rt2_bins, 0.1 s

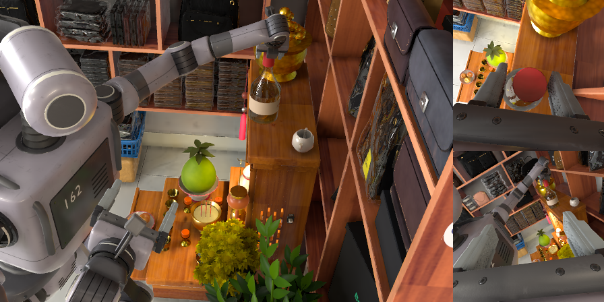R 358 -113 1265, -13 99 -7, 96 11 -26, 94. L 337 778 1079, -22 60 -77, 94 33 -2, 59. Camera 681 -650 1913, -24 72 -65, 94 35 4

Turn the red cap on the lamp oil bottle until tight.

0 128 128 128 128 128 128 0 128 129 127 128 128 128 95
